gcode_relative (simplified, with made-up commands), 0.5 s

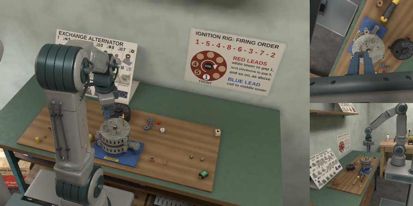R 376 46 255, -1 0 -100, 84 55 0, 9. Base. Camera -416 -314 1087, 73 17 -67, 26 -96 4

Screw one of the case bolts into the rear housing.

G91 G1 X0.0 Y-61.6 Z-18.2 A0.1 B-0.1 C25.3 S0.4
